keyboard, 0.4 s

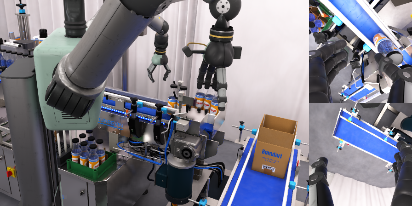R 176 308 774, 0 100 0, -9 0 100, 126, tips 0 -75 145, 23 74 147, 0 74 147, -23 74 147. L 44 571 1643, -3 100 3, 98 2 22, 54, tips 0 37 145, 23 -34 147, 0 -35 146, -23 -34 147. Base. Camera 1146, 2 40 91, 100 -4 0

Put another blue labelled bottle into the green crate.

L> d76 f2 s1 q5 x1
